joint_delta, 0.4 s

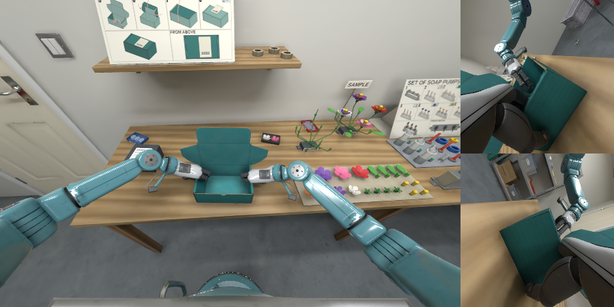R joints 31 28 -39 86 79 -48 -86, 504 -81 18, 43 26 -86, -8 97 25, 8, tips 14 35 123, 21 58 124, 5 58 124. L joints 50 42 -63 88 95 -43 -78, 498 126 37, 32 -18 -93, 7 98 -17, 18, tips 15 -33 123, 21 -67 125, 5 -65 124. Torso joints 312. Base. Head 0 48. Camera 142 0 586, 67 0 -74, 0 -100 0

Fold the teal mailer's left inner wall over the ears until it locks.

R493497502486513505466492t501504499i500499500m500500500 L420488569452603532283489t500498500i500505499m500505499 T499 B500500500 E500499
